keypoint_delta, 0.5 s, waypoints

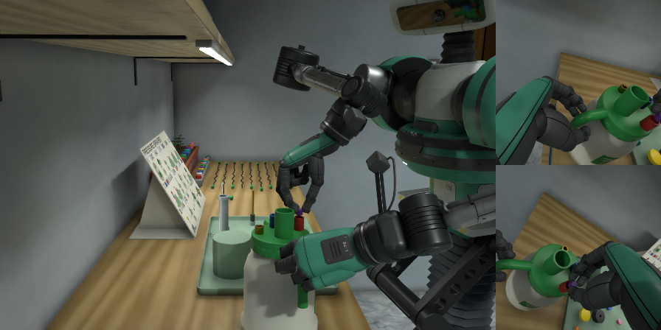R 97 235 785, 2 100 1, -98 1 19, 4, tips 15 38 124, 24 57 125, 7 57 126, -10 41 61, -21 40 55. L 89 295 674, -15 59 79, 97 -7 24, 21, tips 15 -29 124, 24 -65 125, 6 -65 125, -10 -41 66, -22 -39 60. Base. Camera 474, 0 20 98, 100 -1 0

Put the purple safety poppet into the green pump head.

R500506500496500501504500499t500506498i499497499m500497499r500500500l500500500 L499500500498501498507501500t500500500i500500500m500500500r500500500l500500500 B500500500
